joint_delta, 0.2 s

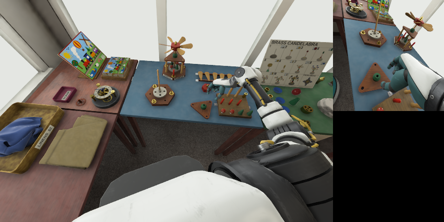R joints 9 53 85 80 -67 -25, 448 -456 137, -8 23 -97, 94 35 1, 29, tips 15 16 125, 15 77 125, 6 43 75, -10 40 66, -21 39 59. Torso joints 442. Base. Camera 58 -29 732, 52 -18 -83, -32 -95 0

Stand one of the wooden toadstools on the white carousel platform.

R435555467590558451499t500499500i500500500m500500500r500500499l501500500 B500500500
